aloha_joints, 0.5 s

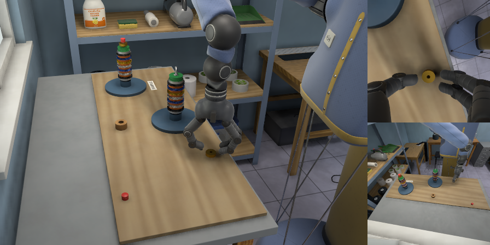R joints 114 8 -118 124 -57 6 38, 526 81 35, 0 1 -100, -97 26 0, 44, tips 0 -34 159, 15 33 160, -15 33 160. Torso joints 626. Base. Camera 732 974 668, -11 -85 -51, -99 12 2
[1.985, 0.133, -2.063, 2.172, -0.989, 0.103, 0.660, 0.29, 0.000, -0.034, 0.159, 0.015, 0.033, 0.160, -0.015, 0.033, 0.160, 0.626, 0.000, 0.000, 0.000]

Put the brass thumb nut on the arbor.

[1.968, 0.124, -2.087, 2.164, -0.974, 0.079, 0.655, 0.18, 0.000, -0.026, 0.159, 0.015, 0.023, 0.160, -0.015, 0.023, 0.160, 0.625, 0.000, 0.000, 0.000]
